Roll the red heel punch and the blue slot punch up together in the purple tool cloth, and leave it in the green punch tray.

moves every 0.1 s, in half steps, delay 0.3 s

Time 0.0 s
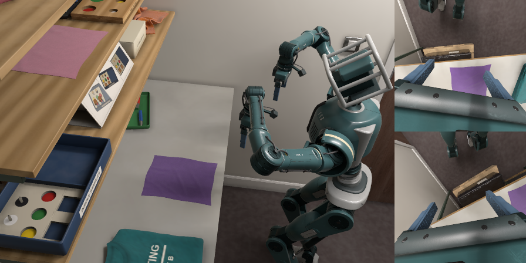C540 R604747628500600501456501410110e651706684 L563758559500600500457500410110e567715486

hold
B501499502
B502497508
B504495517
B506492526
B509489534
B511486542
B513484550
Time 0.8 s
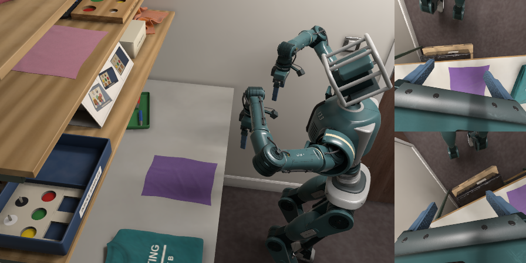C540 R601747628500600501459501409110e647706685 L563758557500600500460500408110e569715485

B514483556
B516481562
B518479568
B519477573
B520476577
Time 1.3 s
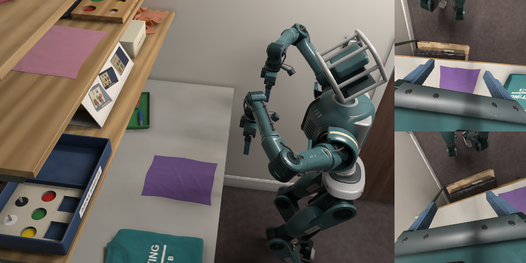C540 R589747625500600501476501403110e626706689 L563758549500600500476500403110e581715479

B521475580
B522475583
B523475584
B523474584
B522474584
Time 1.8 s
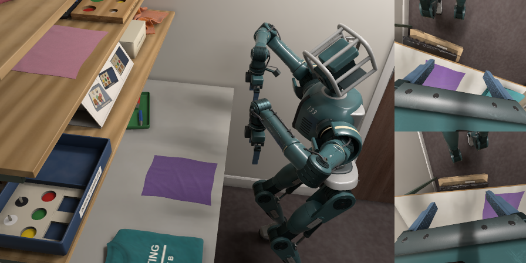C540 R570747616500600501504501400110e589706689 L567758536500600500505500400110e603715474

B522475583
B521476581
B521476577
B519477573
B518479569
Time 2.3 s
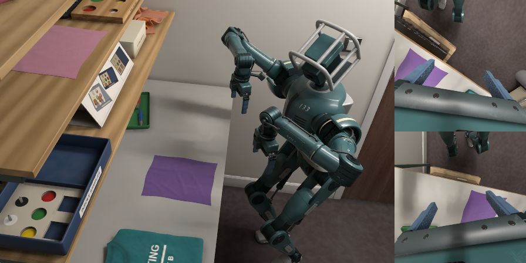C540 R554747601500600501534501406110e549706676 L575758524500600500535500406110e628715476

B516481563
B515482557
B513484550
B511486543
B509489535
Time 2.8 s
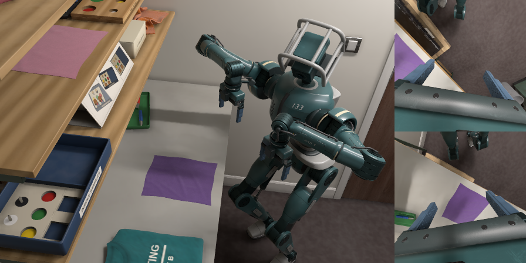C540 R543747584500600501559501419110e515706651 L585758515500600500559500419110e652715485

B507491527
B504494519
B502497510
hold
hold
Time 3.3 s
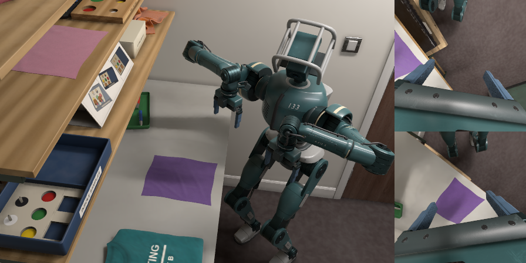C540 R540748575500600501568501427110e504706639 L589758512500600500569500427110e660715490

hold
hold
R471526522500518500495
R442552543500534500490
R427562555500542500500
R430560555500542500494
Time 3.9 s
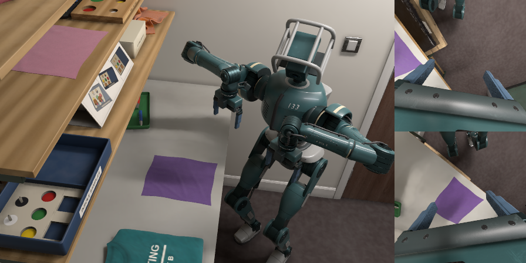C540 R540747575500600501568501427110e504706639 L590758512500600500569500428110e660715491

R431562553500542500500e493544579
R431562553500542500495e500540579
R431562553500542500500
R431560553502540501495
R431560553501540503500
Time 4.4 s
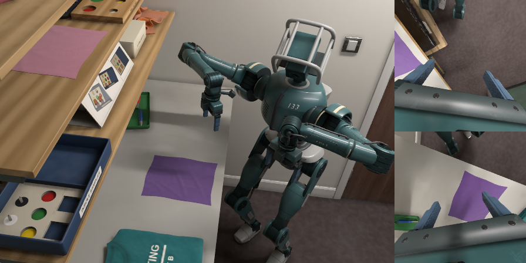C540 R523763588500600500539500408094e499717658 L590758512500600500569500428110e660715491

R430562552501542503495
R430562555500542500500
R430560555500542500494
R429558553499542502500
R427554555501542503494
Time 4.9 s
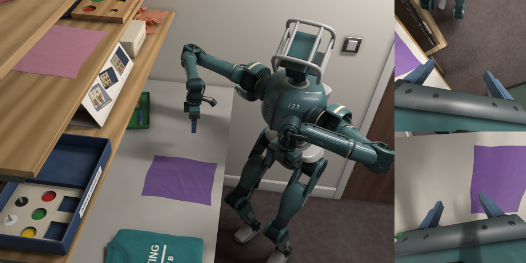C540 R505779602500600500501500400079e502730676 L590758512500600500569500428110e660715491

R425548558502542501500
R422540559500544500493
R419532561499546502500
R418524563499548502493
R418516563500548500500
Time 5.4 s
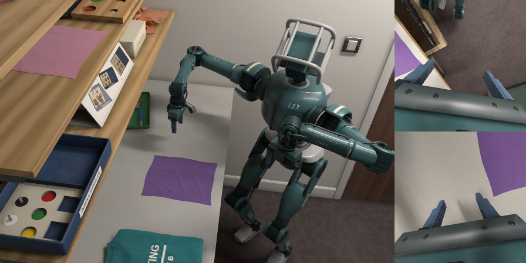C540 R486794617500600501463501407067e507738688 L590758512500600500569500428110e660715491

R416512565500548500494
R416510565501548503500
R416510565501548503493
R415510563500546500500e488490482 Le500500500
R415512563500546500493
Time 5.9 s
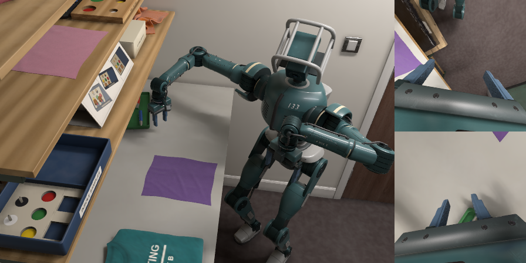C540 R462801636501600500424501435047e510741693 L590758512500600500569500428110e660715491

R415508563501546503500
R422510559502544501500
R451506535500528500500
R482502509
R498500499501500503500
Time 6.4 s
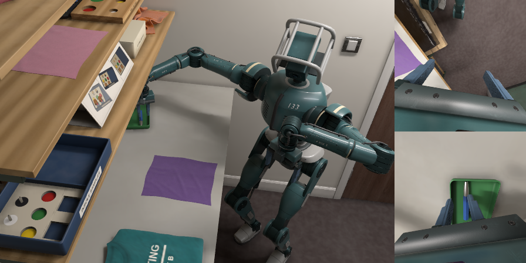C540 R442804652500600500405500469033e506740688 L590758512500600500569500428110e660715491

hold
R500500500
R502502501500502500500
R511518512500504500500
R519536522500506500500
